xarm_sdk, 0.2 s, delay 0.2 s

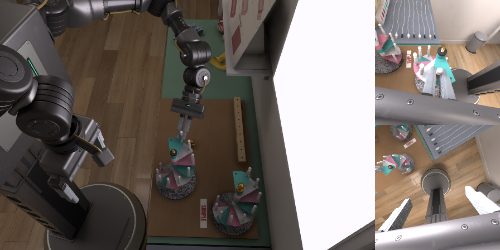R 369 -118 575, 0 0 -100, 0 -100 0, 110. L 457 216 248, -3 -79 -61, -100 4 0, 8. Base. Camera 651 -323 1140, -17 54 -82, 96 29 -1
right.set_servo_cartesian([368.6, -117.8, 575.2, 180.0, 0.0, 0.0])
right.set_gripper_position(850)
left.set_servo_cartesian([456.9, 216.3, 248.5, -179.9, -52.2, -92.3])
left.set_gripper_position(64)
base.move(0.0, 0.0, 0.0)

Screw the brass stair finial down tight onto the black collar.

right.set_servo_cartesian([368.7, -117.6, 575.2, 180.0, 0.0, 0.0])
left.set_servo_cartesian([456.6, 217.5, 249.0, -179.9, -52.1, -92.3])
left.set_gripper_position(188)
base.move(0.1, 0.0, 0.0)
